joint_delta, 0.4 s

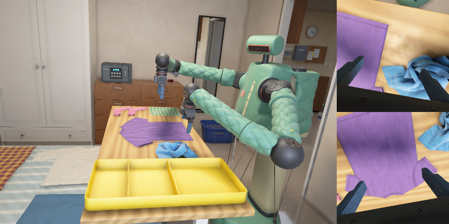R joints 97 23 -84 99 -82 98 -103, 738 51 254, 0 0 -100, 0 100 0, 110. L joints 57 61 -49 125 95 -91 61, 613 249 140, -3 -35 -94, -4 94 -35, 110. Torso joints 618. Base. Camera 916 1414 546, -16 -95 -28, -99 15 7

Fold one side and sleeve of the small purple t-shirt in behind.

L592477398511503517535500 B500500500
